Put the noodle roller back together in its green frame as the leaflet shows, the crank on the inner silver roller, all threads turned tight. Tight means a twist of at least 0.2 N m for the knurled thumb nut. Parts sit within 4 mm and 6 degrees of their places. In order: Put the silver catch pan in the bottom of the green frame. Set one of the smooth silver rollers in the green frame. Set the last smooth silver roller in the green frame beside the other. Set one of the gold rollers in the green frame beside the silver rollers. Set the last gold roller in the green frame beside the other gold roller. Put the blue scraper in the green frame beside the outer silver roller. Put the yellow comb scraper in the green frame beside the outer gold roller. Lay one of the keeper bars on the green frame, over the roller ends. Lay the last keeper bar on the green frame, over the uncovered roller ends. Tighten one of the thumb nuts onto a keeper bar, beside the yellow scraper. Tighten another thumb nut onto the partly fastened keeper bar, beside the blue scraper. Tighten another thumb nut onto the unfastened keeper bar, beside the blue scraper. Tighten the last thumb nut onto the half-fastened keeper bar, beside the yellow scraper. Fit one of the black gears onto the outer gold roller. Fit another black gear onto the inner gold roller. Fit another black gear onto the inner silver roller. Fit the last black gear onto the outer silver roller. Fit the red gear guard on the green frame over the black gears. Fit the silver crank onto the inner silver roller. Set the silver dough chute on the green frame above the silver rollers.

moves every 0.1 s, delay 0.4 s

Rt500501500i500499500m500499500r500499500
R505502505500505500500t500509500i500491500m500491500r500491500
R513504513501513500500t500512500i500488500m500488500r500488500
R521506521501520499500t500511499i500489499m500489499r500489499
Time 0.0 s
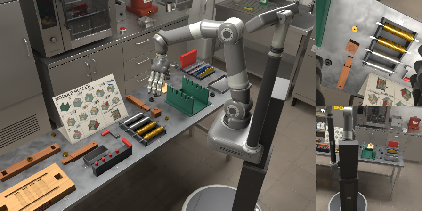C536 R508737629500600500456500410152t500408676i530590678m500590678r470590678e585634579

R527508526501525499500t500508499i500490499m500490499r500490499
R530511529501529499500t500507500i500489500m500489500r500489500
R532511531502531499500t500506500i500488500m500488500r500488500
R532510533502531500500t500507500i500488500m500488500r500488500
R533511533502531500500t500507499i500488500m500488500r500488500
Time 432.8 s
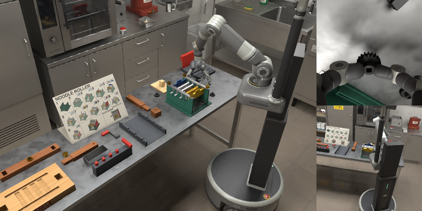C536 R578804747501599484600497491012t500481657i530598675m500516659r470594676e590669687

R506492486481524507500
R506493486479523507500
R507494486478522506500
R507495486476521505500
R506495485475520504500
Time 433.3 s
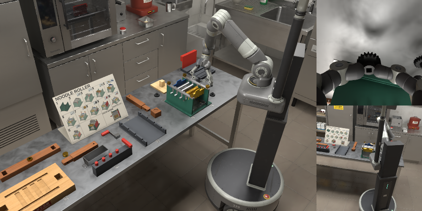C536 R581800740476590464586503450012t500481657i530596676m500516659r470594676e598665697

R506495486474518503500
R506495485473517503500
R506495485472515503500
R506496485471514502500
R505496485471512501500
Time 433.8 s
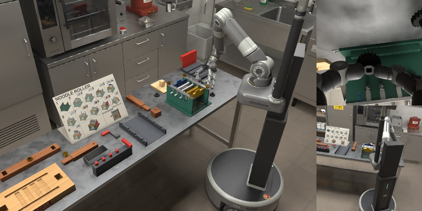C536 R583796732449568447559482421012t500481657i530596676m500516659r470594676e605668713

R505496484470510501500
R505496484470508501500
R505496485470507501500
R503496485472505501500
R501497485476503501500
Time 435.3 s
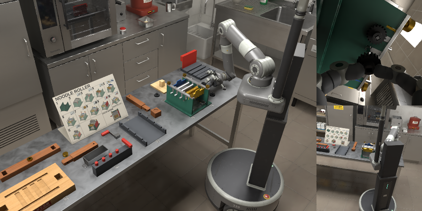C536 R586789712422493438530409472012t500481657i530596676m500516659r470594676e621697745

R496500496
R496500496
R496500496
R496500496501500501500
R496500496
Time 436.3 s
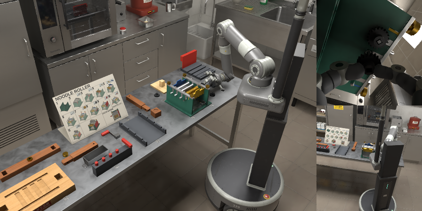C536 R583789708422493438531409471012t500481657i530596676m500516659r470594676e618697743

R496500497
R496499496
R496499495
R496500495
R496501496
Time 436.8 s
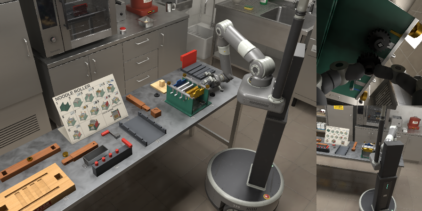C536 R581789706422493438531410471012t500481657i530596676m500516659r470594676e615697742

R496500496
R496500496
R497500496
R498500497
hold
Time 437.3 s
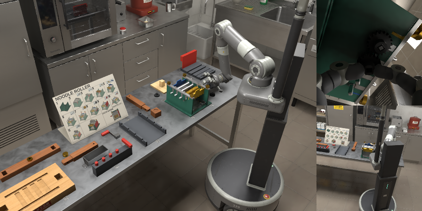C536 R578789704422493438531410471012t500481657i530596676m500516659r470594676e613697741

hold
hold
Rt500510495m500483492
Rt500503499m500494498
Rt500499500m500501500
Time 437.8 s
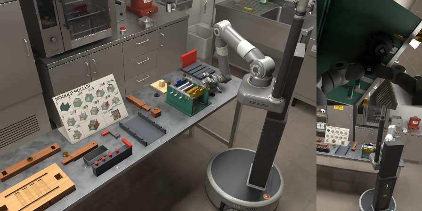C536 R577789703422493438531410471012t500481657i530596676m500516659r470594676e612697740

Rt500498500m500502500
Rt500497499m500502499
hold
Rt500498500i500504498m500502500r500504498
hold
R501500501i500513493r500512494
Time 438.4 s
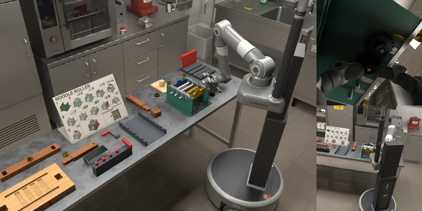C536 R577789703422493438531410471017t500479657i530596676m500519660r470594676e612697740

R505500505t500500501i500515492r500517491
R509500509501500500500t500499501i500515491m500502500r500518490
R512500510506499501500t500499501i500514490r500516489
R513501510511498501500i500511491r500511492
R512502509518496501500i500509493r500508494
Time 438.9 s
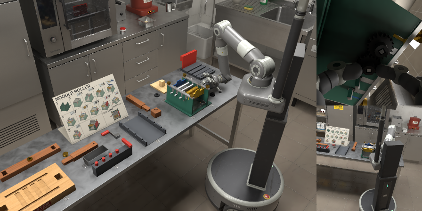C536 R577789703422493438531409471020t500477657i530601673m500521660r470599673e612697740

R511502507524494502500t500499500
R510502505528492502500i500503498r500502498
R509502503530491502500
R509503503531489503500
R509503503530487503500i500501499r500503497
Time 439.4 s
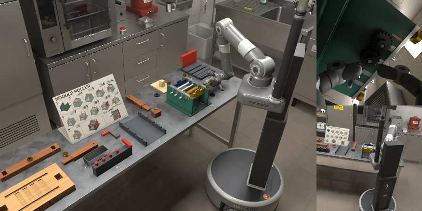C536 R583790708424502435534416457023t500476658i530622659m500522660r470623659e615692740

R508503503529485502500
R508503502529483502500
R508503502527481502500i500502498
R509503502526480501500r500504496
R508503503525478501500e501475467
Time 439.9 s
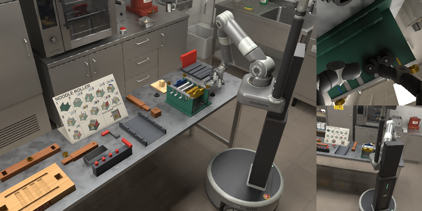C536 R589792710435535433549452427024t500475657i530623658m500522660r470622659e611676727

R507503502524477500500
R508503502522476500500
R508504501521474499500
R508504502519473498500
R508504501518473497500
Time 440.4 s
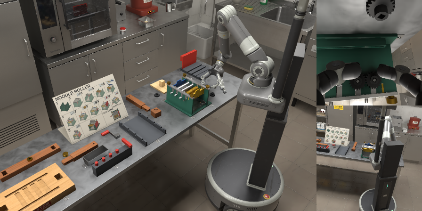C536 R594794712456566439577493437024t500475657i530623659m500522660r470622659e610662709

R508504501517471496500
R507505501515471495500
R507505501513472495500
R507505501511473494500
R506504500509476494500
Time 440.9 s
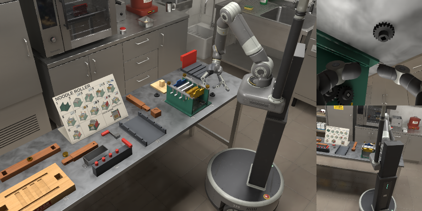C536 R599797713484587454598509482024t500475657i530623659m500522660r470622659e610653693

R505503500507481495500
R503502500504490497500
R501501500501497498500
hold
hold
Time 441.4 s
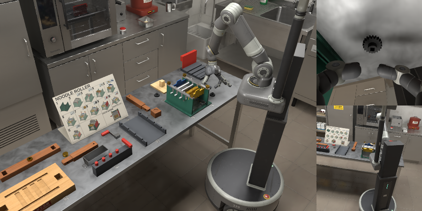C536 R604800715510596474594499534024t500475657i530623659m500522660r470622659e608650680

R501502500500504500500
R501505500500509500500
R501508501500512500500
R500509501500513501500
R501509501500515501500
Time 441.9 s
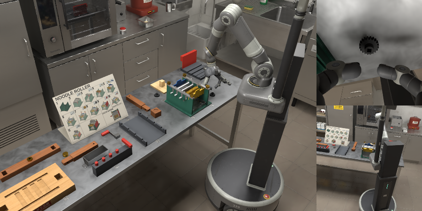C536 R604800715516596479590495543024t500475657i530623659m500522660r470622659e607651677

R501510501500516500500
R501511500500514500500
R500511500500511500500
R501511500500509500500
R501510501500506500500
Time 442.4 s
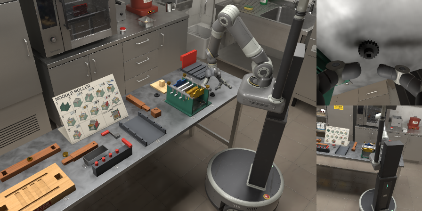C536 R605804715510597476598495521024t500475657i530623659m500522660r470622659e604653680

R501509501
R500508500
hold
hold
R500501500
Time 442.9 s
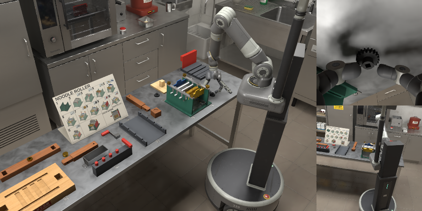C536 R605810715505596474600495501024t500475657i530623659m500522660r470622659e600658685

Rt500503501i500502498m500496500r500503498
Rm500495500
Rt500503501
Rt500503501m500495500
Rt500500501m500497498
Rt500505498i500499500m500488494r500495505
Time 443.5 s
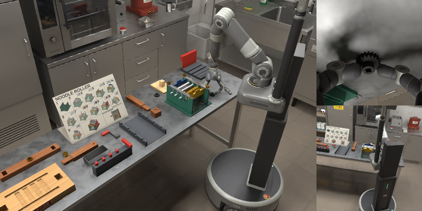C536 R605812715505596474600495501020t500477657i530622659m500521660r470623658e599659686

Rt500510494i500496504m500481488r500493506
Rt500512493i500493506m500479487r500493506
Rt500513494i500493505m500479488r500492506
Rt500509496i500492506m500483492r500492506
Rt500506498i500492505m500489495r500492506
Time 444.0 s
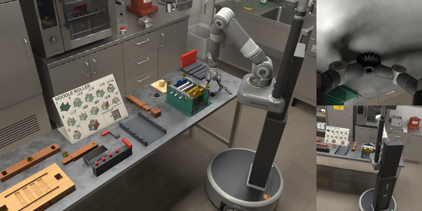C536 R605812715505597474600495501014t500480656i530620661m500517659r470623659e600659686

R501496500i500493505r500492505
R500491500t500508497i500496503m500486493r500492505
R500489500t500507497i500495503m500487494r500492505
R500488499t500505498i500499500m500491496r500492505
R500488500i500502499r500494503
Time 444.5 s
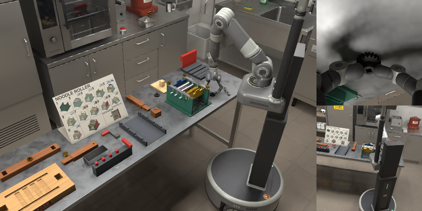C536 R605812715505596474600495501013t500480656i530609669m500516659r470611668e599659686

R500490500r500497501
R500494500r500499500
Rr500498501
Rr500496501
hold
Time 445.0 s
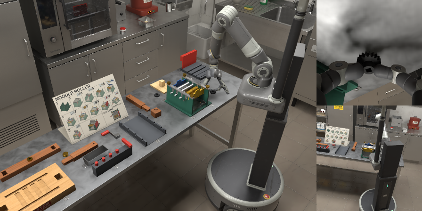C536 R605806715505597474600495501013t500480657i530602674m500516660r470599675e603655682

R499500500499502500500
R497498501497508502500
R495496502495515504500
R494495503493522506500t500506497m500489495r500500501
R493494503490526506500t500508496m500487494
R492493504487528506500t500509495m500485492
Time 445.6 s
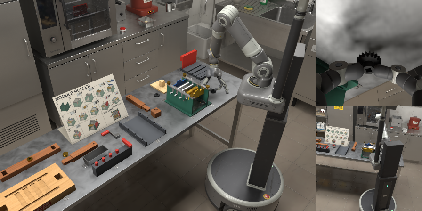C536 R605805715505596474600495500013t500480657i530606672m500516660r470595676e604654682

R491493504486529506500t500511494m500483490r500499500
R491493503484529506500t500512493m500481489
R491494503482528505500t500513493m500479488
R490494504480526504500
R490494503479525504500t500514493m500478487
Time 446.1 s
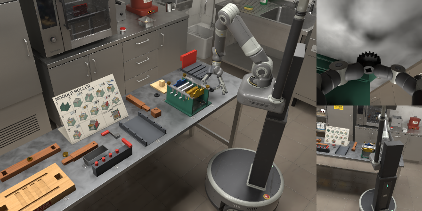C536 R600802717480589460589500455013t500480657i530606672m500516660r470595677e608655695

R491494503477525503500
R491494502475523503500
R490494503474521503500
R490494503473520503500
R490495502472519502500
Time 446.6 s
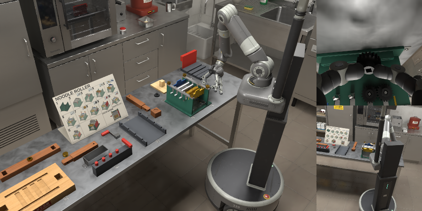C536 R594798718453573450560485421012t500481656i530606672m500516659r470594676e609661708

R490495502471517502500
R490495502470515502500
R490495502470513502500
R490495502469511502500
R489495501469509503500
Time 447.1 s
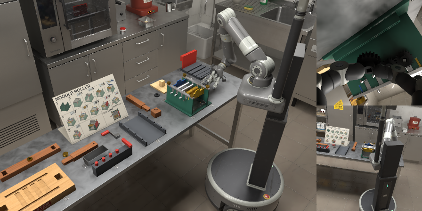C536 R588794719429545445527445421012t500481656i530606672m500516659r470594676e612673725

R489496499473507503500
R489496498477505502500
R489497495484503502500
R491498494490502502500
R495499497t500512494m500480489
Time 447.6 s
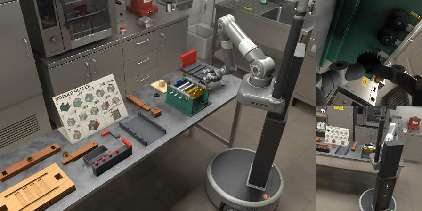C536 R582790720416511447514410460012t500481656i530606672m500516659r470594676e618688739

Rt500509496i500501499m500485493r500498501
Rt500506498m500490496r500497501
Rr500498501
Rt500506497r500501500
R499500498i500505497
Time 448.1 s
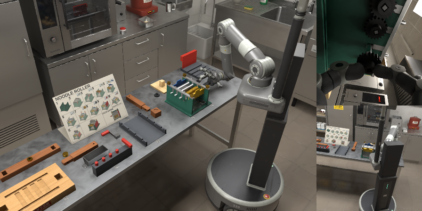C536 R577789719413494451515402485012t500481656i530606672m500516659r470594676e619696743

R498500497
R497500497
R496500497501500501500
R496500496
R496501496
